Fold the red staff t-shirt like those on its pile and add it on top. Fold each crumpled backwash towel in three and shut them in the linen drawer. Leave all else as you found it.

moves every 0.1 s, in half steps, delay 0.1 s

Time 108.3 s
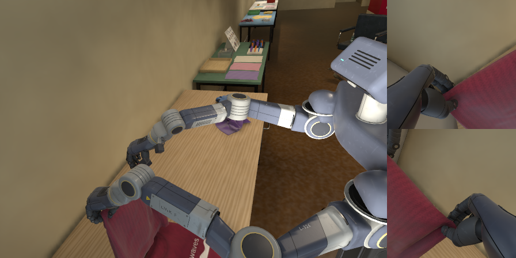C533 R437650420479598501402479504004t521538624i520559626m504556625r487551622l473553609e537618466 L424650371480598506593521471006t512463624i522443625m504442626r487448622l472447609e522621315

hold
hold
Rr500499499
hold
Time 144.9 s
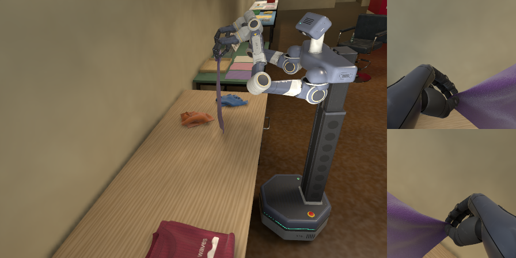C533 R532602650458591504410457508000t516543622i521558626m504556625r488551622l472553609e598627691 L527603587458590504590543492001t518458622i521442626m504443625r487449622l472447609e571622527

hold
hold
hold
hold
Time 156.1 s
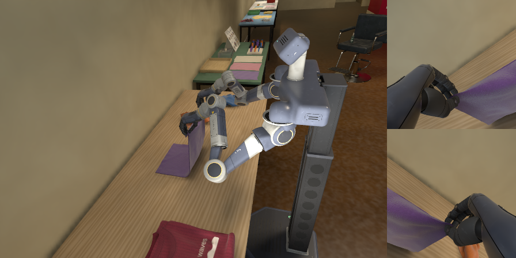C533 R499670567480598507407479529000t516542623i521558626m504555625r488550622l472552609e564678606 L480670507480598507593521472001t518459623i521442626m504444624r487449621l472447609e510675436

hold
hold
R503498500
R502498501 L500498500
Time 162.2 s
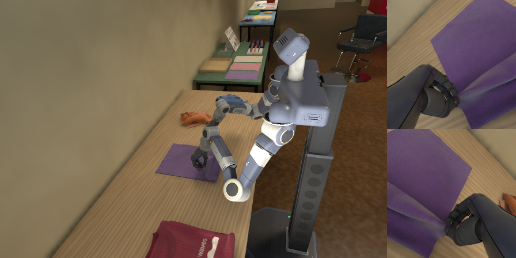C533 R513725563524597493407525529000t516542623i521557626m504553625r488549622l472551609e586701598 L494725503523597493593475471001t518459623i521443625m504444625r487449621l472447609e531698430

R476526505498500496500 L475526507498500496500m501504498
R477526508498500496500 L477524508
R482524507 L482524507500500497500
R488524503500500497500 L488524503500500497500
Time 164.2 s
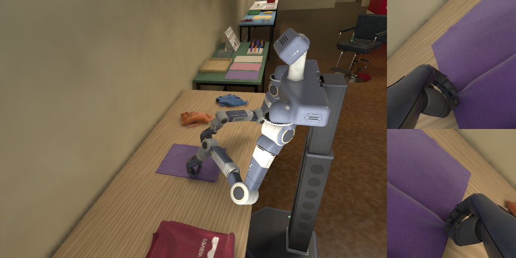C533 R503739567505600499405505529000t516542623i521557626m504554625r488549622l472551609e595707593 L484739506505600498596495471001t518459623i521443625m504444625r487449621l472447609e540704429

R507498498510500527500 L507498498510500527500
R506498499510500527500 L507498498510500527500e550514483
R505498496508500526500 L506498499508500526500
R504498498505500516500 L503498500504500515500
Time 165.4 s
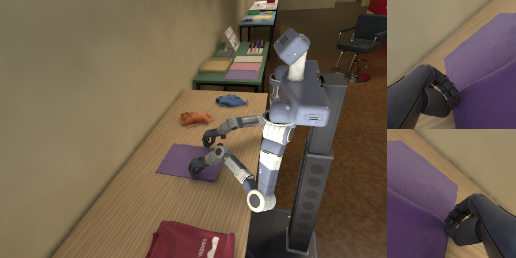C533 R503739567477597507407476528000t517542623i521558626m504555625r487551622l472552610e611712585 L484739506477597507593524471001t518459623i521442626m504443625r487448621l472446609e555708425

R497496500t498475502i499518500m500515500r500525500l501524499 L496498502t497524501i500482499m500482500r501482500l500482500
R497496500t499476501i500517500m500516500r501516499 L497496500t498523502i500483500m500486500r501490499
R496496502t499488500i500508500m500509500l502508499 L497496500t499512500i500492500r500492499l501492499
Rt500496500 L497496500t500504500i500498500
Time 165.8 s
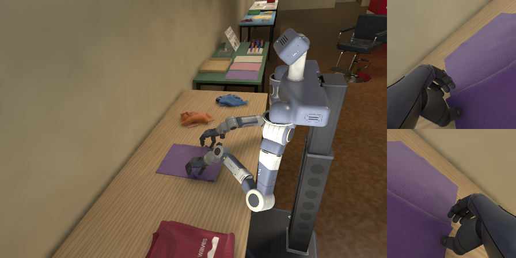C533 R502738567477597507407476528041t515519624i521576626m504573625r487576622l472577609e610712584 L483738507477597507593524471042t515481624i521424625m504425625r488429622l472427610e554708425

R497498500l500501500 L498498503
R496496502 L496498502
R496496502 L497496500t500499500
R499498502 L497496500l500499500
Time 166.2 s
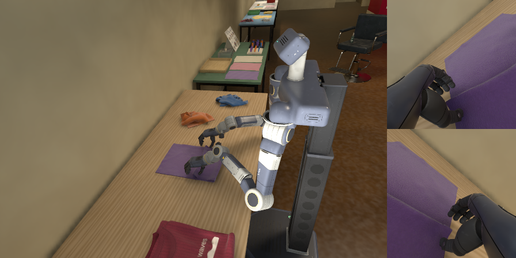C533 R500738567477597507407476528045t515517625i521576626m504577625r488577621l473578609e608712584 L482738507477597507593524471045t515483624i521424625m504424625r487424621l472422609e554709426

R498498503 L497496500
R496496502 L497498500
R497496500 L497498500
hold
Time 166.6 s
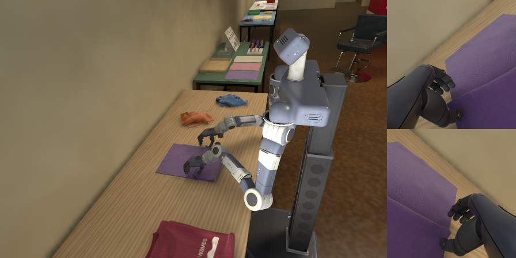C533 R499737568477597507407476528045t515517625i521576626m504577625r488577621l473578609e607712585 L481737507477597507593524471044t515482624i521424625m504424625r487424621l472421610e553708426

hold
hold
R489486504498500496500 L488484503498500496500
R476472509497500490500 L474470508497498490500
R468466509496500489500 L467466511497500488500
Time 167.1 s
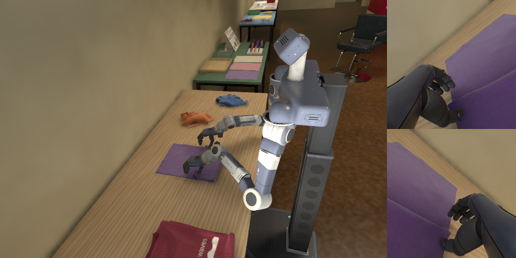C533 R498736568479597507407478529045t515517625i521576626m504577625r488577621l473578609e605712586 L480736507478597507593523471044t515482624i521424625m504424625r487424621l472421610e550708427

R467464511496500489500 L467464511497500488500
R468462509496500489500 L471462509496500489500
R472464507497500490500 L474466508497500490500
R485478504499500494500 L484478505499500494500
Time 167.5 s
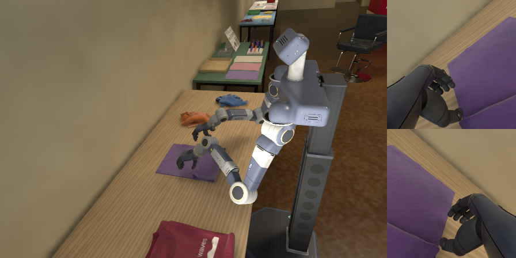C533 R491729570488599504405487529045t515517625i521576626m504577625r488577621l473579609e591705594 L472729510487599504595513471044t515482624i521424625m504424625r487423621l472421610e536702431

hold
R503498500
hold
R506500499 L506500499
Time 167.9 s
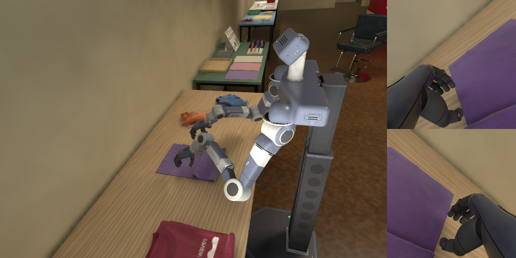C533 R489726571490599503405490529045t515517625i521576626m504577625r488577621l473579609e586703596 L470726511490599503595510471044t515482624i521424625m504424625r487423621l472421610e532700432

R516508495498500499500 L516508495
R529518491 L530518490500500497500
R536522489500500497500 L536520489e524512491
R537520487 L537520490500500497500
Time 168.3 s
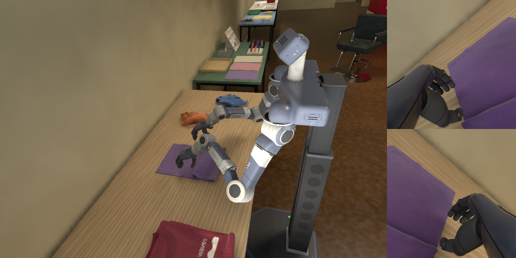C533 R492728570491600503405490529045t515517625i521576626m504577625r488577621l473579609e589705594 L474728510491600503595510471044t515482624i521424625m504424625r487423621l472421610e536702431

R536522489500500497500e530512487 L536522489498500496500
R533522489498500496500 L533522489498500496500
R522522494499500494500 L522524494498500496500
R510522497499500494500 L510522497498500496500
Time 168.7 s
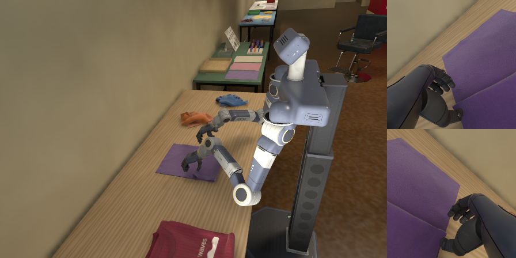C533 R500733567493600502405493529045t515517625i521576626m504577625r488577621l473579609e597708591 L481733507493600502595507471044t515482624i521424625m504424625r487423621l472421610e542705429

R503522500499500494500 L502522497498500493500
R503524500498500493500 L503524500498500493500
R503522500498500493500 L503522500499500494500
R503520500499500494500 L504520498499500494500
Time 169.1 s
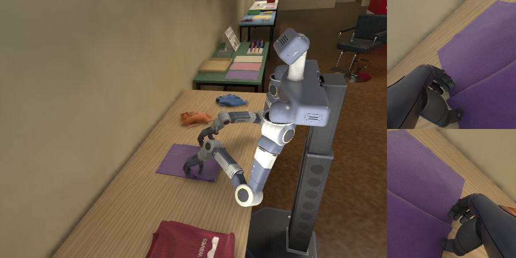C533 R501738567498600501404497529045t515517625i521576626m504577625r488577621l473579609e597709590 L482738507497600501595503470044t515482624i521424625m504424625r487423621l472421610e544706430

R503512500
L502502501
hold
hold
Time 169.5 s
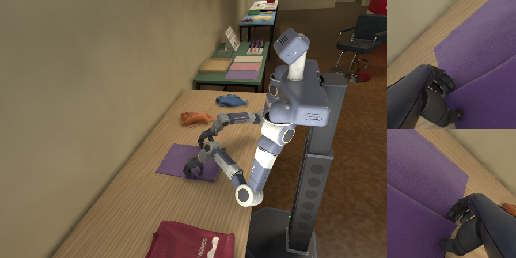C533 R501741567500600501404500529045t515517625i521576626m504577625r488577621l473579609e597709589 L483741507500600500596500470044t515482624i521424625m504424625r487423621l472421610e544706430

hold
hold
hold
L501500498
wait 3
Rt500509500i500491500m500491500r500492500l500491500 Lt500492500i500508500m500508500r500508500l500507500
Rt500513500i500487500m500488500r500488500l500488500 Lt500488500i500512500m500512500r500512500l500511500
Rt500513500i500487500m500488500r500488500l500488500 Lt500489500i500512500m500512500r500512500
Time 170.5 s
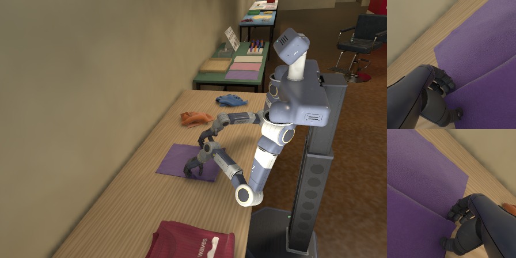C533 R501741567500600501404500529037t515521625i521572626m504572626r488573622l472574609e597709589 L482741507500600500596500470037t515479624i521428625m504427625r487427622l472425610e544706430

Rt500503499i500497499m500499499 Lt500496500i500502500m500504500r500505500l500506500
Rt501509497i500494498m500497499r500493500l500494500 Lt500496499i500503499m500501500r500505500l500506500
Rt501515495i500491497m500495498r500494500l500494500 Lt501488497i500506498m500503499r500505500l500506500
Rt502520494i499489497m500493498 Lt502481494i499511497m500505498
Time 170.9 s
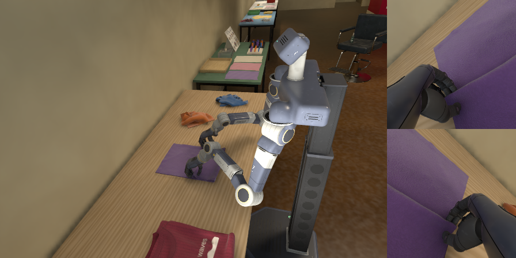C533 R501741567500600501404500529017t515532623i521562625m504565625r488562622l472564609e597709589 L482741507500600500596500470020t515470624i521435625m504435625r487437622l472435610e544706430

Rt499496502i500501501m500499501r500501500l500501500 Lr500502500
Rt499493502m500502501r500499500l500499500 Li500506499m500504499r500502500l500502500
Rt500501500i500498500m500500501r500498500 Ll500502500
Rt502514496i500492498m500496499l500497500 Lt501492498i500506499r500502500
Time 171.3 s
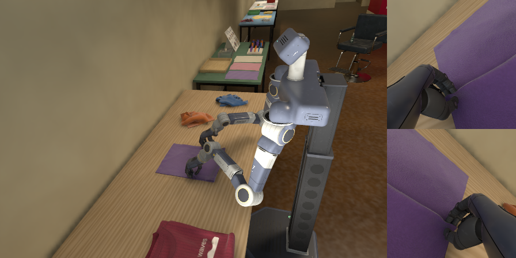C533 R501741567500600501404500529012t515535623i521560625m504562625r488559622l472561609e597709589 L482741507500600500596500470004t516459621i521442624m504439624r487441622l472438610e544706430

Rt502515495 Lt501491497i500507498m500503500r500502500l500502500
Rt501510497m500496499r500498500l500498500 Lr500502500l500502500
Rt500505499i499495499r500498500l500498500 Lt500494498i500506499r500502500l500503500
Rt500501500i499497499m500499500r500498500 Lt500497499i499504499r500502500
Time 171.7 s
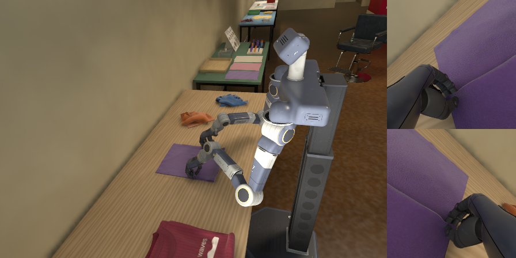C533 R501741567500600501404500529002t516541622i521558625m504558624r488556622l472558609e597709589 L482741507500600500596500470003t516459622i521442624m504440624r487443622l472441610e544706430

Rt500499500r500498500l500498500 Lt499499500i499502500m500502500
Rt500499501i500498500m500500501 Lt499501501m500501500r500502500l501501500
Rt500498501 Lt499502501i500501500
Rt500498501i500499500 Lt499502501i500501500l500501500
Rr500499500l500499500 Lt500502501l500501500
Rr500498500l500498500
Lt500501500r500501500l500501500
Rt500499500 Lt500501500
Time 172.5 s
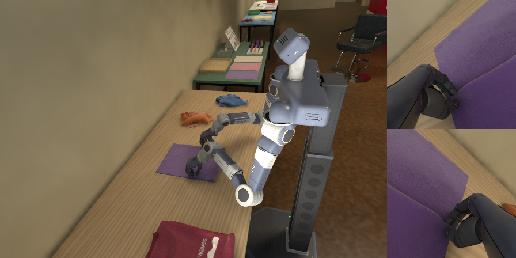C533 R501741567500600501404500529005t515538623i521557625m504558625r488553622l472555609e597709589 L482741507500600500596500470007t516464624i521443625m504441625r487446622l472444610e544706430

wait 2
Rt500503500i500498500m500499500 Lt500497499i500502499m500501500
Rt501509498i500495499m500497499 Lt501491498i500505499m500503500
Rt502515495i500492497m500496498 Lt501485495i500508497m500504499
Rt502514495i500491497m500495498
Rt501514495r500499500 Lt501486495i500508497m500504498r500501500l500501500
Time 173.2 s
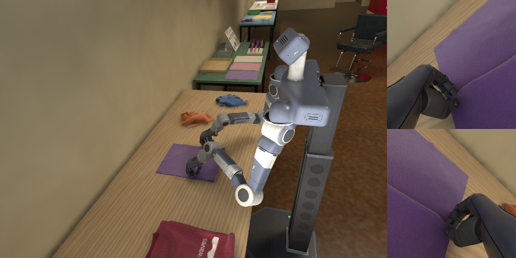C533 R501741567500600501404500529002t516540623i521556625m504556624r488552622l472554609e597709589 L482741507500600500596500470003t516462623i521444625m504443625r487447622l472445610e544706430

hold
Rl500499500
Ri499490497 Lm500504499
hold
Rm500496499 Ll500501500
Rt501515494r500499500l501499500 Lt501486495
Lr500501500
hold
R503494500501500506500i499490496 L503494500501500506500m500505498
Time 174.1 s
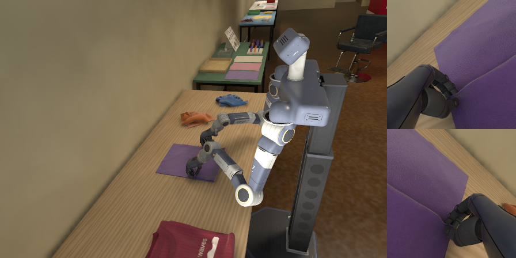C533 R501741567500600501404500529000t515540624i521555626m504555625r488550622l473552609e597709589 L482741507500600500596500470002t516461623i522444625m504443625r487448622l472446610e544706430

R506484499503500512500 L506484499503500512500
R508478499504500518500e530510487 L508478499507500518500e526508489
R510476497507500520500 L508476496507500520500
R508476496507500520500 L508476496506500522500
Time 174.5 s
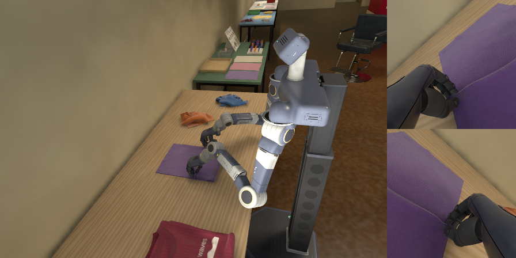C533 R502738567490599503405490529000t515540623i521556626m504555625r488550622l473552609e601711587 L483738507490599504595511471002t516461623i522444625m503443625r487449622l472446610e548707429

R507476498504500521500 L507476498504500521500
R503480500506500522500 L506480499507500520500
R500486500508500523500 L500486500506500522500
R497490500508500523500 L497490500506500522500m501505498
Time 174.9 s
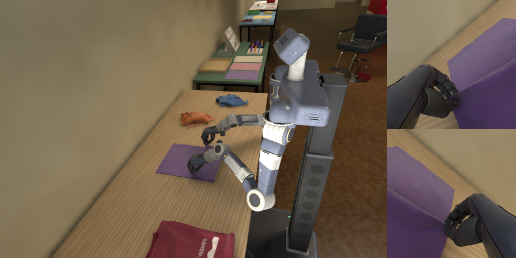C533 R502733567474596508408473528000t515540623i521556626m504555625r488550622l473552609e610713582 L483733506474596508592527472002t516460623i522444625m503443625r487449622l472446610e555709426

R496490502506500522500 L496490502508500523500i499509497
R496492502506500522500 L496490502508500523500
R497492500508500523500 L496492502508500523500
R500494500506500519500 L499494502506500519500t501486495l500501500
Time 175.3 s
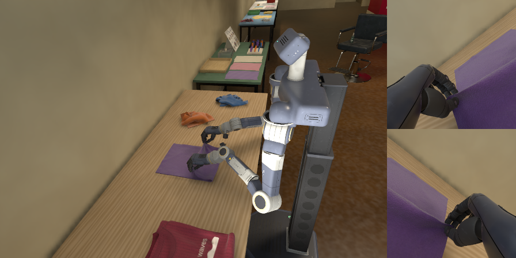C533 R500731567458590513414456526000t515540623i521556626m504555625r488550622l473552609e616713582 L481731507458590513586544473002t516460623i522444625m504443625r487449622l472446610e561710424

hold
hold
Lr500501500
hold
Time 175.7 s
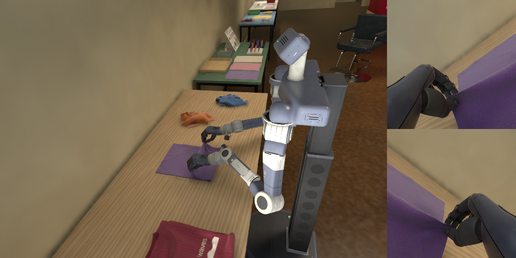C533 R500730568452587515417450526000t515541623i521556626m504555625r488550622l473552609e618712583 L481730507452587515583550474002t516460623i522444625m504443625r487449622l472447610e563710423

hold
R503508500 L504508498
R506516499 L504516498
R506520499 L506520499
R504520498 L507520498
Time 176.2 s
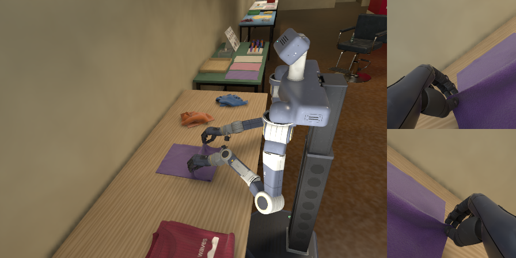C533 R500732568452587515417450526000t515541623i521556626m504555625r488550622l473552609e619712583 L481732507452587515583550474002t516460623i522444625m504443625r487450622l472447610e563709423

R506520499 L507520498
R507520498 L505520496
R510516497500500497500 L508516496500500497500
R512510497499500494500 L511510496499500494500
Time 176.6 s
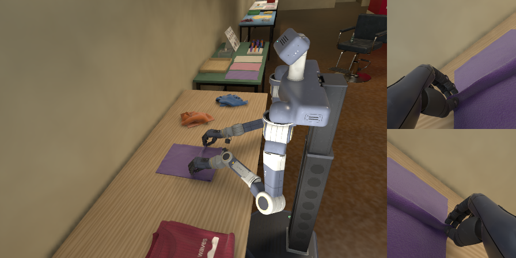C533 R501737567452587515417450526000t515541623i521556626m504555625r488550622l473552609e620711584 L482737507452587515583550474002t516460623i522444625m504443625r487450622l472447610e564709422

R514506495499500494500 L512506497499500494500
R514506495499500494500e497492518 L514508495496500495500
R514508495498500493500e493490522 L514508495496500495500
R512508497e494492518 L512506497499500494500
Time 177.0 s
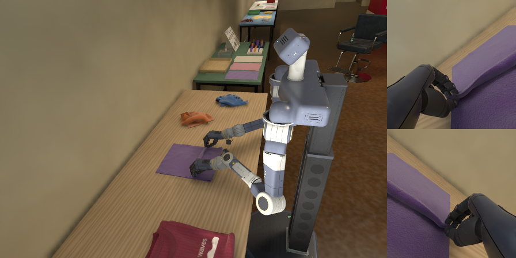C533 R503739566456589514415454526000t515541623i521556626m504555625r488550622l473552609e620710586 L484739506456589514585546474002t516460623i522444625m504443625r487450622l472447610e564708421

R508504499500500497500e497496510 L508504499
R504500498e498498503
L503500500
hold
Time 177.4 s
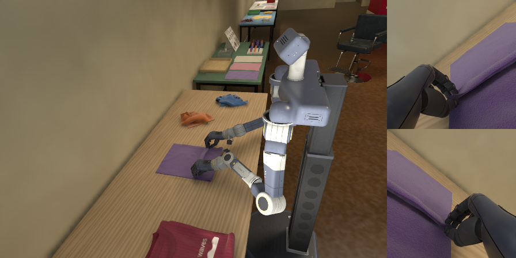C533 R505740566458590513414456526000t515540623i521556626m504555625r488550622l473552609e619709589 L486740506458590513586544474002t516460623i522444625m504443625r487450622l472447610e564708420

Rt502514495
R500498500t501505497i500497498m500502499r499506501l498506501 L500498500t500495498i499502499m500500499r500493501l499494501
R500496500t500489501i500510500m500513501r499518501l498517501 L500496500t500510500i500490500m500489500r499482501l499486501
R500494500t500478501i500519500m500514500r500522501l499520501 L500496500t499521501i500481500m500482500r500477501l500477500
R500494500t500476501i500520500m500517500r501516500l501520499 L500494500t499523501i500481500r501484499l501481499
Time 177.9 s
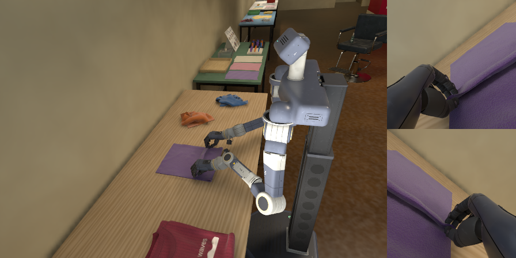C533 R505740566458590513414456526004t515539623i521558625m504558625r487556622l471558610e619709589 L486740506458590513586544474005t516461623i521442625m504440625r487443622l471442610e564708420

R500494500t500484501i500513500m500511500r501510499 L500494500t499516501m500490500r501490499
R500496500t500494500i500504500r500506499 L500494500t500507500i500496500r500495499l501494499
R500496500t500498500 L500496500t500504500
R500496500t500499500 L500496500
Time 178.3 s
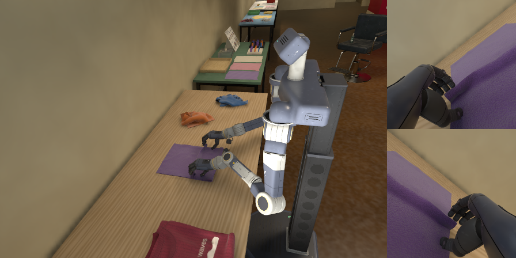C533 R504739566458590513414456526044t515518624i521577625m504575625r488574622l472578609e619709589 L485739506458590513586544474043t515482624i521423625m504424625r488425622l472423609e564708420

R500494500 L499494502
R500494500 Lt501502500
R500494500 L500496500t501500500
R499496502t500501500 L500494500t500499500
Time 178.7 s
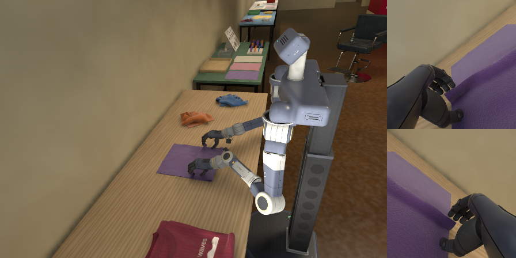C533 R504738566458590513414456526044t515517624i521576626m504576625r487577622l472578609e618709589 L485738506458590513586544474045t515484624i521424625m504424625r487424622l473421609e563708421

R499496502 L500494500
R500496500 L500496500
Lt500499500
hold
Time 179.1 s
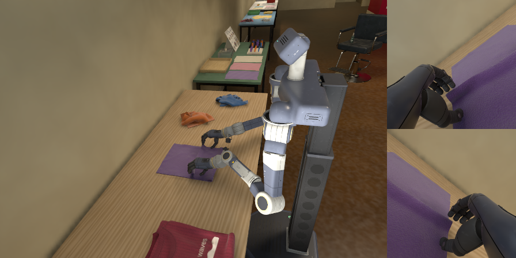C533 R503738567458590513414456526044t515517624i521576626m504576625r487577622l472578609e618709589 L485738506458590513586544474044t515483624i521424625m504424625r487424622l473421609e563708421

hold
R499482502498500496500 L498480499498500493500
R496464502496500489500 L496464502496500489500
R494458501495500486500 L496458502497500488500
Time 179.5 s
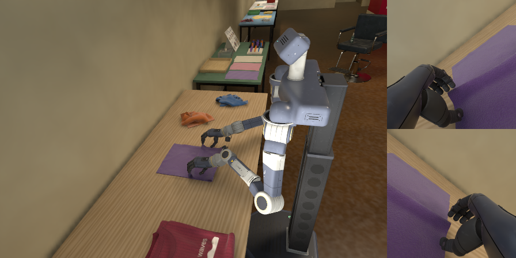C533 R503735567461591512413459527044t515517624i521576626m504576625r487577622l472578609e617709588 L484735506461591512587541473044t515483624i521424625m504424625r487424622l473421609e563709422

R492460501497500488500 L492462501497500488500
R476472509497500488500 L474472508495500486500
R456486515495500486500 L455486514495500486500e440498537
R441492519496500485500 L441492519495500486500e415480524
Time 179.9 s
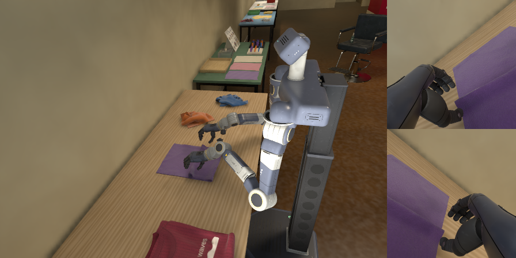C533 R499728568470595509409469528044t515518624i521576626m504576625r487577622l472578609e609711586 L480728508471595509591531472044t515483624i521424625m504424625r487424622l473421609e558710428

R434490521496500485500 L434490518495500486500e405466517
R436488519495500486500 L436488519495500486500e407458518
R438486519495500486500 L438486519497500488500e414456521
R440486517497500488500 L440486520498500486500e424454526
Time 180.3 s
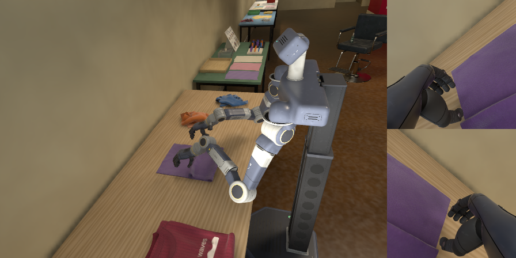C533 R485727572483598506406482529044t515518624i521576626m504576625r487577622l472578609e590705594 L466727512482598505594519471044t515483624i521424625m504424625r487424622l473421609e538704433

R441488519497500488500 L441486519498500486500e433454530
R460490513496500492500 L459490512499500492500e456468522
R486494505
hold
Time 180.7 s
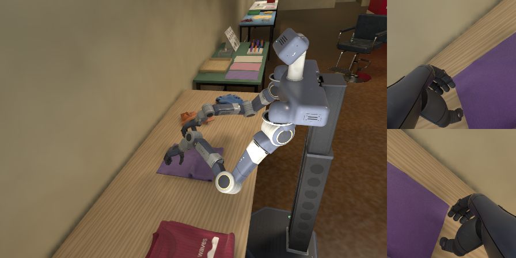C533 R474725575491600503405490529044t515518624i521576626m504576625r487577622l472578609e575695598 L456725515491600503595510470044t515483624i521424625m504424625r487424622l473421609e524695438

hold
hold
hold
R500502500
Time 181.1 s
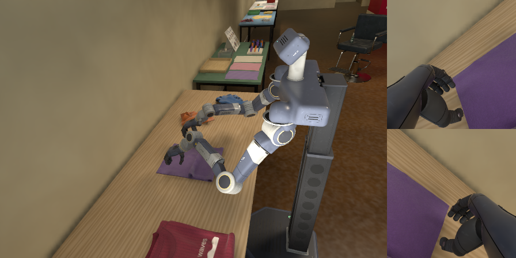C533 R475725575490599503405490529044t515518624i521576626m504576625r487577622l472578609e575695598 L456725515490599504595511470044t515483624i521424625m504424625r487424622l473421609e524695438

R500502500 L500500500
hold
hold
R533500489 L533502489
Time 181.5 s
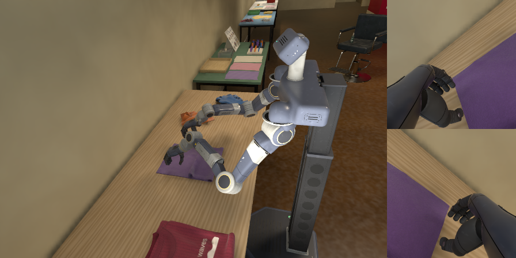C533 R474725576490599503405490529044t515518624i521576626m504576625r487577622l472578609e575695598 L456725515490599504595511470044t515483624i521424625m504424625r487424622l473421609e524695438

R562504481 L562504481
R572504476e550530493 L574504478
R572504476e552526491 L572506476
R571508478e554528485 L570508477498500499500e549526481
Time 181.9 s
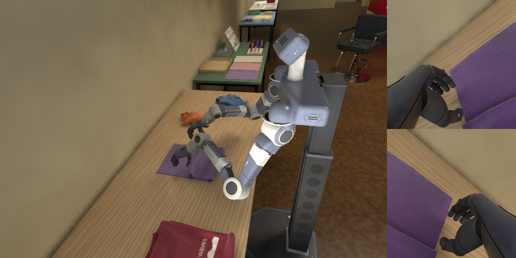C533 R487726572490599503405489529044t515518624i521576626m504576625r487577622l472578609e583701597 L468726511490599504595511471044t515483624i521424625m504424625r487424622l473421609e532700435

R571508478e556530479 L570508477e550524483
R571508478e557530473 L571508478e558526486
R571506478e559528467 L571506478e566526489
R571506478e562526464 L571506478e567524490
